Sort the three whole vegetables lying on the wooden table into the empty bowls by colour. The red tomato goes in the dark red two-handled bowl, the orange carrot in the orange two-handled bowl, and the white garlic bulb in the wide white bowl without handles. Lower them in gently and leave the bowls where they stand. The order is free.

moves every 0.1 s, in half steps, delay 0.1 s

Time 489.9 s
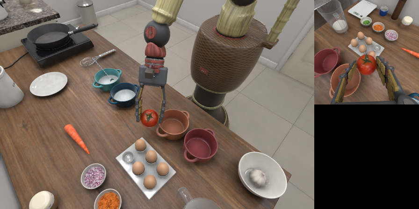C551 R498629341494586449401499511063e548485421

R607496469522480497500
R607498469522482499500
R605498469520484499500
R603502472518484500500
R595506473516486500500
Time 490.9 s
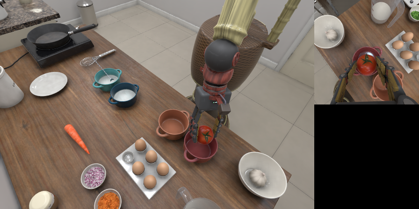C551 R541634327503597474401499488063e568485406

R500498502
hold
hold
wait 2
R499496504500500500500
R497496505
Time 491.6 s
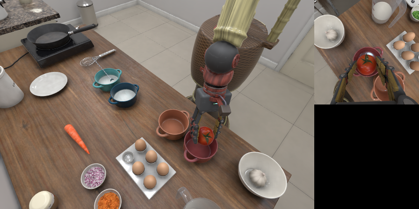C551 R541635327503596474401500488063e567485406

R497496505
hold
hold
R500508502
R502524498
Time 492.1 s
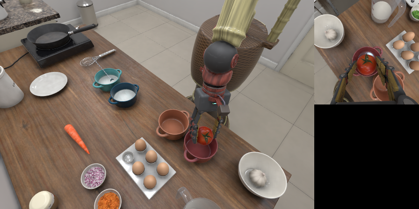C551 R540636327503596474401500488063e567486405

R501536496502500500500
R501540496
R502536498
R502532500
R500526498
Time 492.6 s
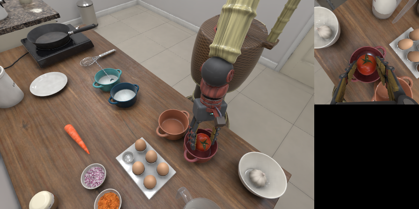C551 R540646326503597475401500488063e565493399

R500526498
R500518498
R502512500498500500507
hold
hold
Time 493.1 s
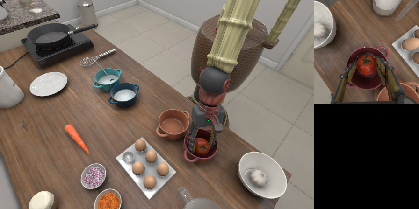C551 R541652325503597474401500488064e564497396

hold
hold
hold
hold
hold
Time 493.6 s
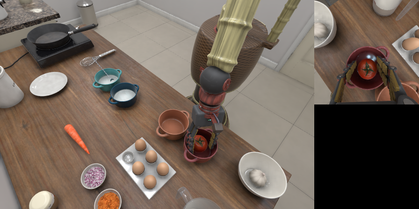C551 R541652325503597474401500488070e564497396

hold
hold
hold
hold
hold
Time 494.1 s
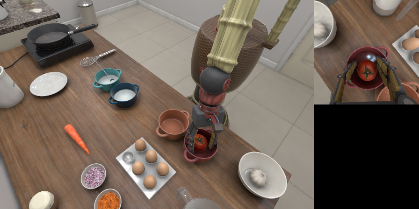C551 R541652325503597474401500488070e564497396

hold
hold
R499486506
R499474508
R498454512
R496440517500500498500
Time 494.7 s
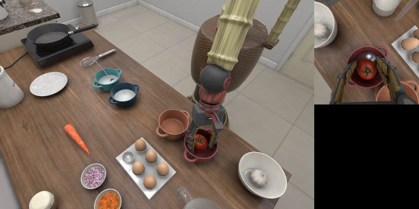C551 R540649326503597474401500488070e565493399

R484426518498508498500
R467424521494516499500
R442438518490526499500
R423464515486532500500
R416482508484534500500
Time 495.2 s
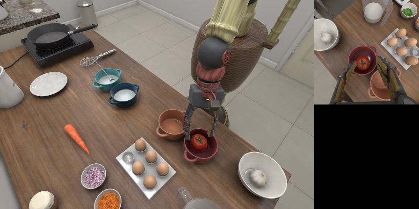C551 R531632330499595468400500502070e563484410

R420490507484534502500
R426492506486534504500
R430494508487534506500
R430496506487536506500
R432500507487536506500e481516495
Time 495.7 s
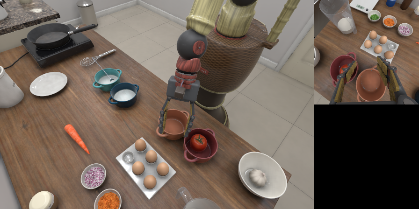C551 R510630330485590458406500534070e557485413

R432498507489536506500e481518491
R435500509491536507500
R434500507491538507500
R437500509493538505500
R436498507497536505500
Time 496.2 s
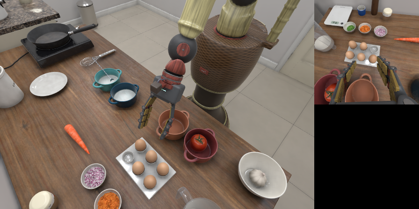C551 R492631331467585459423501563070e553489412

R441502508500534502500
R441504508500534500500
R439500508500536500500
R437496509500538502500
R437498509498538502500
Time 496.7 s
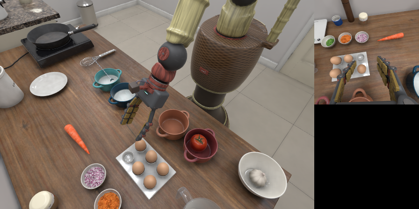C551 R475632332454584472447500585070e548494407

R434500507498538502500
R432498505499538504500
R432498507499538504500
R431498510499538504500
R429500510499538506500
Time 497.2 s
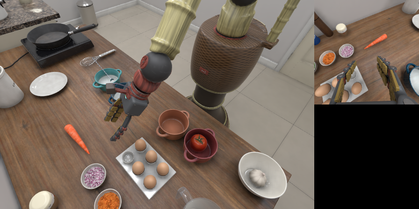C551 R457633334446583489480500598070e542504402

R428502508499538508500
R424506508499538508500
R420508509499536506500
R421516511501536506500
R421522513501534508500
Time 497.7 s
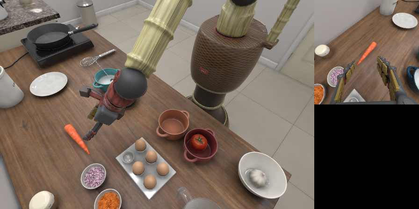C551 R436635335442581509515500599070e533523396

R433530511501530508500
R449534511501524506500
R469530510501516504500
R483518508499508504500
R495506505499504504500
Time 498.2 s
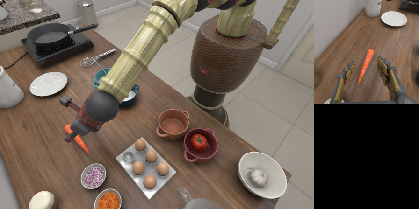C551 R422644337443579524537499593070e527545392

hold
hold
R501496504
hold
R497504508
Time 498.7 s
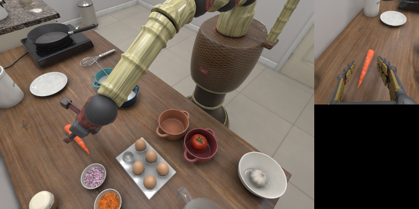C551 R422645337442578524538500592070e527546392

R493514511
R490526514
R486532514500502500470
R484534514
R486528514
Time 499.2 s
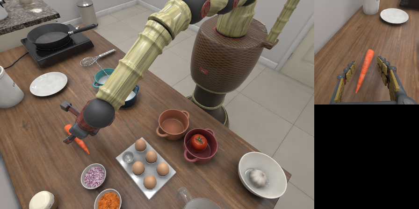C551 R418653339443578525539499592070e524554393

R489520512
R493512509
hold
R501498506
R503496506498500500470
